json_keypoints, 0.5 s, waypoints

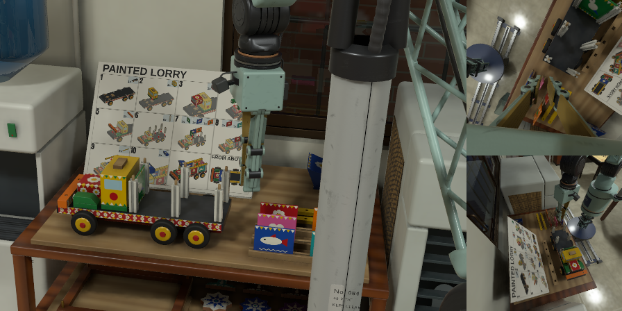R 643 370 166, 0 1 -100, 94 34 1, 20. Camera -606 243 756, 91 12 -40, 15 -99 4
{"arm": {"points": [642.7, 369.3, 286.2, 624.5, 363.1, 166.0, 662.1, 376.8, 166.3]}}

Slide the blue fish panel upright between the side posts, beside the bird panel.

{"arm": {"points": [599.1, 309.7, 237.8, 578.8, 309.8, 117.8, 618.8, 309.7, 117.7]}}
